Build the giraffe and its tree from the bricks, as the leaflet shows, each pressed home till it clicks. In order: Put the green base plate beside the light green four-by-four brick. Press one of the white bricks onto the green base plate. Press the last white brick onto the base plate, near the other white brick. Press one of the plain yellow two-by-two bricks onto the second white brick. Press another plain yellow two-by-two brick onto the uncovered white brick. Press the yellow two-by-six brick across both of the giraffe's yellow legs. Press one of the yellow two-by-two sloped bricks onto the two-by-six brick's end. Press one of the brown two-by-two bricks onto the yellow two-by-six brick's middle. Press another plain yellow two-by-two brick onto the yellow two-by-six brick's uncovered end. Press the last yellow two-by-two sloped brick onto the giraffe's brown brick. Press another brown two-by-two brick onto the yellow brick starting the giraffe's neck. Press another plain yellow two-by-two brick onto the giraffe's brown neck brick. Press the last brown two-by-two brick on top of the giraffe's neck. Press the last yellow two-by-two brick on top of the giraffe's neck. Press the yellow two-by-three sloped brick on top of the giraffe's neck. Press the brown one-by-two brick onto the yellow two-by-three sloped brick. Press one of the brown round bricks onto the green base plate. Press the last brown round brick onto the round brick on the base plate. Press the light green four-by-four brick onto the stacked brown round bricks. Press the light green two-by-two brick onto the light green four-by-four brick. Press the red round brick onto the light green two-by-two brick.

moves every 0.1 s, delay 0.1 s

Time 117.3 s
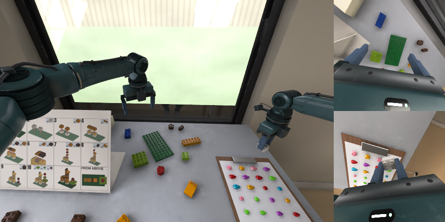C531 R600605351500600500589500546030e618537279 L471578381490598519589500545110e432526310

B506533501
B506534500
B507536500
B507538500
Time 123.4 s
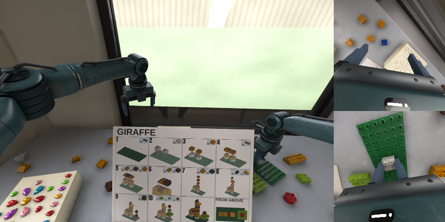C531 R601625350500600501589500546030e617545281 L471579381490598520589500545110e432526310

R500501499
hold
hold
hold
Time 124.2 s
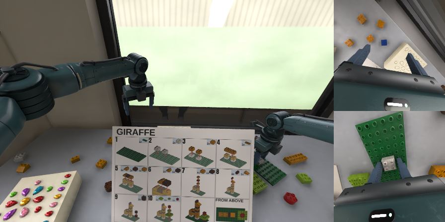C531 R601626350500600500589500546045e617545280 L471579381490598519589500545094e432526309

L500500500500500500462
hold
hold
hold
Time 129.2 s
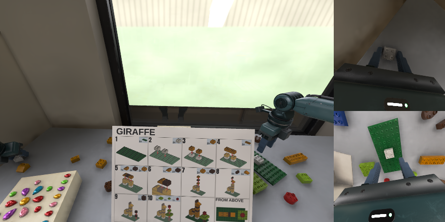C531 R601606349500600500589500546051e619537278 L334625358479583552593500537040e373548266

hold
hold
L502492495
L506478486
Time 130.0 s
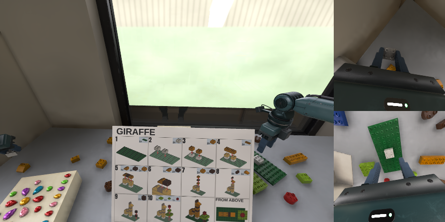C531 R601606349500600500589500546051e619537278 L339608354479583552593500538030e369543255

L555472519
L560482520500498499500e505491515
L562488520e507488521
L563489520500499500500
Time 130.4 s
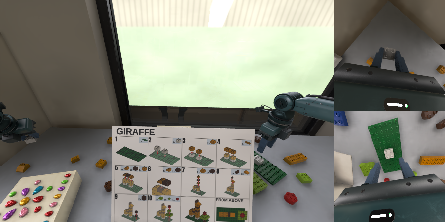C531 R601606349500600500589500546051e619537278 L361597361478583551592500540030e370540257

L563489520500499500500
L562490520
L562490520500499499500e519487535
L562489519e523485537
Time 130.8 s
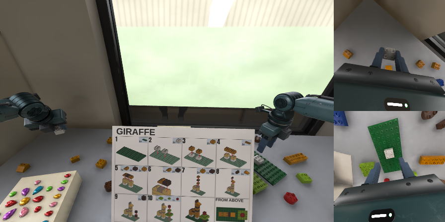C531 R601606349500600500589500546051e619537278 L388593369477583551591500541030e374536268

L562488519500499500500e526487537
L563489520500498500500e531487538
L561490520
L562489520500499499500
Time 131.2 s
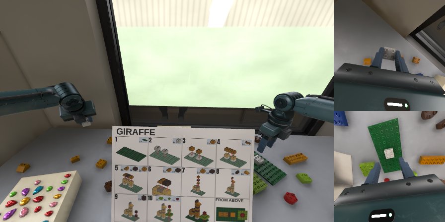C531 R601606349500600500589500546051e619537278 L414588377475583550590500543030e385530284

L563489519500499499500
L562489519e545493532
L562489520500499500500e551492530
L562489520e554495527
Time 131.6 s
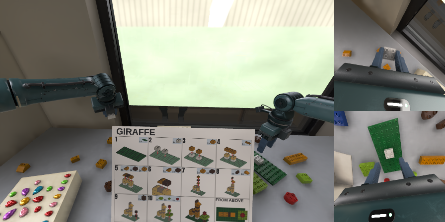C531 R601606349500600500589500546051e619537278 L440584384475583550590500544030e403527298

L563489519501499500500e557499524
L562489519501499500500e561501520
L557490518500499500500
L549491515500499500500
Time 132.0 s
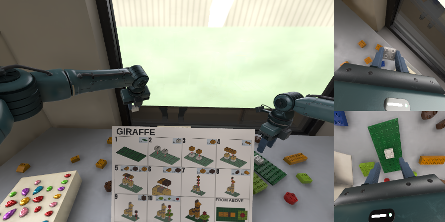C531 R601606349500600500589500546051e619537278 L466579392474583550589500546030e427526309

L534494511
L516497506
hold
hold
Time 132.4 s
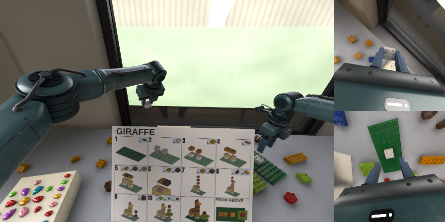C531 R601606349500600500589500546051e619537278 L478577396474583549588500547030e444528311

hold
L500499500 B500499500
B499497500
B499494500
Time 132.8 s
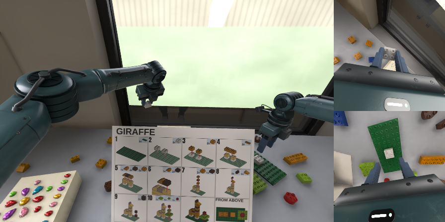C531 R601606349500600500589500546051e619537278 L478577396474583550588500547030e444528311

B498491500
B498488500
B497486500
B496483500
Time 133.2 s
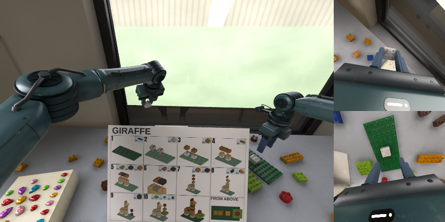C531 R601606349500600500589500546051e619537278 L478577396474583550588500547030e443528311

B495480500
B495477500
B494474500
B494472500
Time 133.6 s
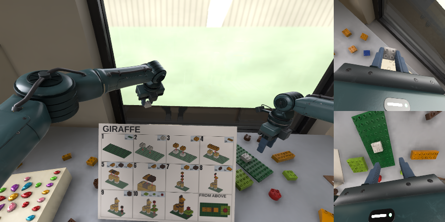C531 R601606349500600500589500546051e618537278 L478577396474583550588500547030e443528311

B493470500
B493468499
B493466499
B493465500
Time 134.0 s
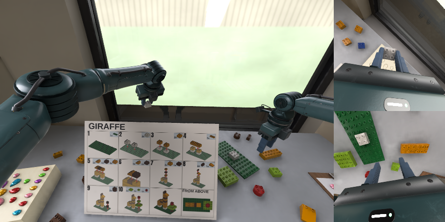C531 R601606349500600500589500546051e619537278 L478577396474583550588500547030e444528311

B492464500
B491462500
B491461500
B491460500
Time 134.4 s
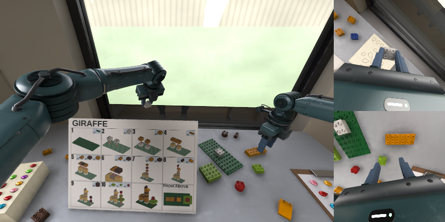C531 R601606349500600500589500546051e617537278 L478577396474583550588500547030e442528312

B491459500
B491459500
B491459500
B491459499
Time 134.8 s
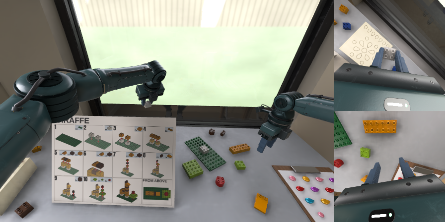C531 R601606349500600500589500546051e617537278 L478577396474583550588500547030e442528312

B491459499
B491460500
B492461500
B492461500
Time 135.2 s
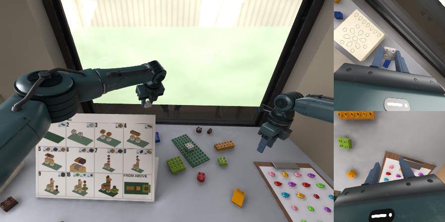C531 R601606349500600500589500546051e617537278 L478577396474583550588500547030e442528312

B492462500
B492465500
B492467500
B493468500
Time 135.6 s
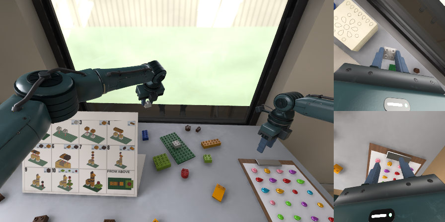C531 R601606349500600500589500546051e618537278 L478577396474583550588500547030e442528312

B493469500
B494471499
B494475500
B495477500
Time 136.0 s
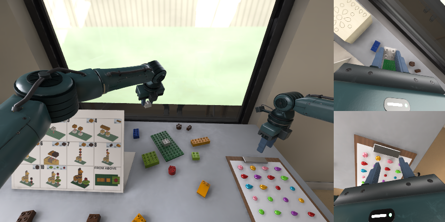C531 R601606349500600500589500546051e618537278 L478577396474583550588500547030e442528311

B496479500
B496482500
B496485500
B497488500
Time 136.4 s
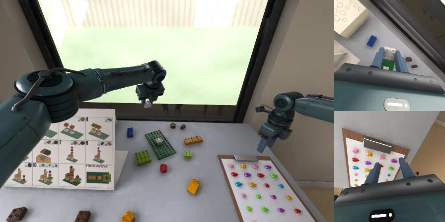C531 R601606349500600500589500546051e618537278 L478577396474583550588500547030e443528311

B498491500
B499494500
hold
hold
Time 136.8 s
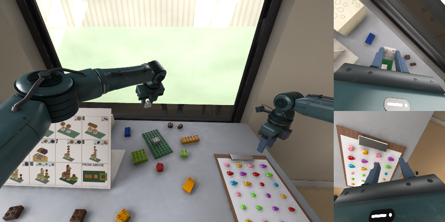C531 R601606349500600500589500546051e619537278 L478577396474583550588500547030e444528311

hold
L500523499
L500546499
L499564499
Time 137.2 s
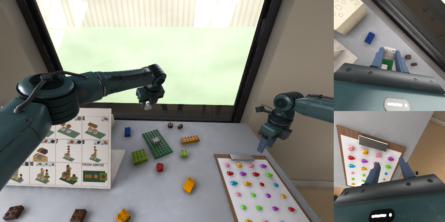C531 R601606349500600500589500546051e619537278 L478583396474583549588500547030e444529311

L498567499e501531502
L499562498e504528501
L499551498
L500531498
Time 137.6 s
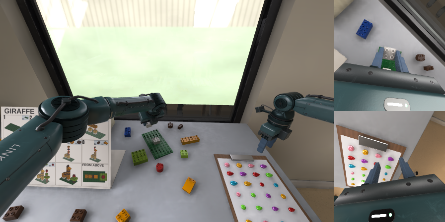C531 R601606349500600500589500546051e619537278 L477609395474583550588500547030e444542313

hold
hold
hold
L506506501500501500500
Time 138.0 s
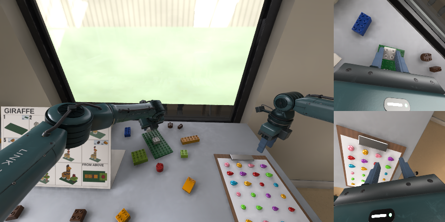C531 R601606349500600500589500546051e619537278 L477614395474583550588500547030e445547312

L511511502500502500500
L509514501
L504511501500501500500
L500510500
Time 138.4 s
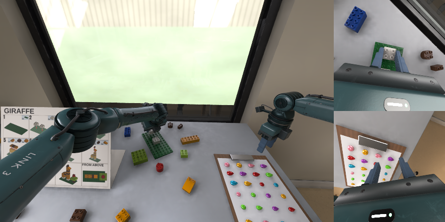C531 R601606349500600500589500546051e619537278 L480618396475583550589500545030e449550312

L500508500
L500506500
L500506500
L500508500
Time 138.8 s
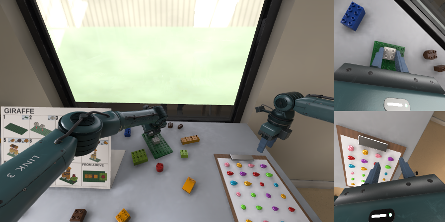C531 R601606349500600500589500546051e619537278 L480621396475583550589500545030e450552312

L500512500
L500516500
L500519500
L499519499
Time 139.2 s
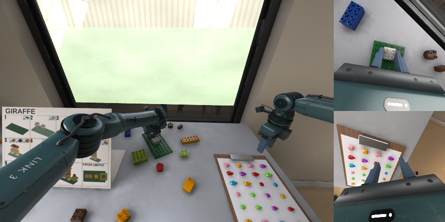C531 R601606350500600500589500546051e619537278 L481623397475582551589499545031e451554312

L499514498
L499508498
L499502498
L499500498
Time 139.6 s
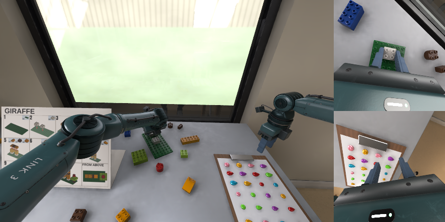C531 R601606349500600500589500546051e619537278 L481623396475582551589499545030e451554312

hold
hold
hold
L500501500500500500521
hold
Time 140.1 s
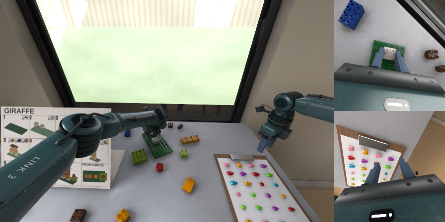C531 R601606349500600500589500546051e619537278 L480623396475583550589500545030e450553312

L500500500
hold
hold
hold
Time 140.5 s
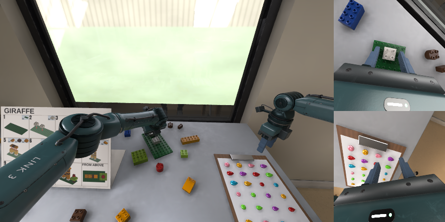C531 R601606349500600500589500546051e619537278 L480623396475583550589500545051e450554312

R497500499500499500500 L500498500
R483501493500493500500 L500485500
R466501487500486500500 L500471498499500500500e491479502
R452501482500480500500 L498466484498502499500e474468503
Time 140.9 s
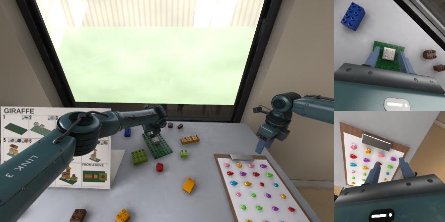C531 R596607347500600500586500552051e619537277 L480619396475583550589500545051e449552312

R444502479500476500500 L495471467496504498500e458466500
R439503477500474500500 L491481451494505497500e449471496
R438502476500474500500 L491490441493506497500e449476491
R437502476500474500500 L490497434492507497500e451482488
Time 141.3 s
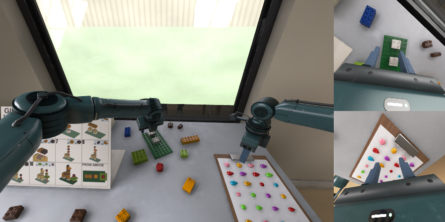C531 R573607338500600500563500578051e618536279 L478608380480586547592500539051e434539312

R438501477500474500500 L490498434492507497500e456486486
R438503476500474500500 L490499434491506497500e461490485
R437503475500473501500 L490499434491507497500e464492484
R438502476499474501500 L487499435491507498500e467494483
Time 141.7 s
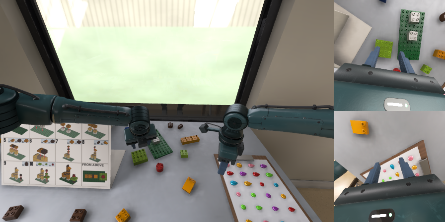C531 R547608328501600500529499596051e610535287 L474607353489592538595499530051e415532306

R438502476499474500500 L483497436491507498500e466495480
R436503475500474500500 L475494439491507498500e459495473
R437502475500474500500 L466492446491507498500e456497466
R438502476500474501500 L457489455491507499500
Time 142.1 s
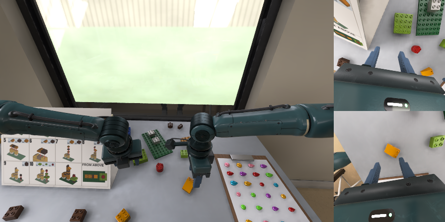C531 R521609317501600500491500600051e594535298 L465605328495596529598499520051e400530297

R437502476500474501500 L449486462491507499500
R437503475500474500500e441505514 L445485468491507499500
R438502476500474500500e440503509 L444485471491507499500
R439503476500474500500e440505504 L443485471491507500500
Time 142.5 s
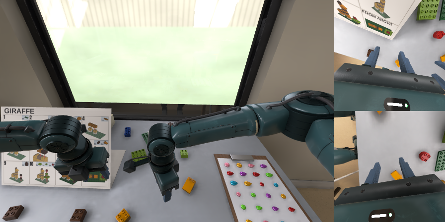C531 R495610307501600500454500589051e571536306 L444599313499598517600499510051e379531275

R440503476500475501500e440506499 L442485471491507500500
R449505479500478501500 L443492471491507500500
R461507485500483500500 L445503472491507501500
R479506492500491500500 L459518480493505501500
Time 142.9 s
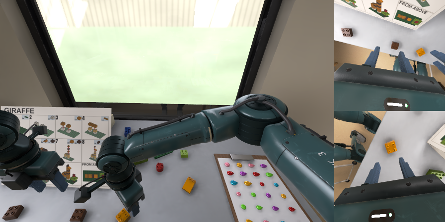C531 R472612297500600500427500568051e547538306 L420594301501600505600499499051e367541247

R493503497 L477530489496503501500
L490524495
L496511498
hold
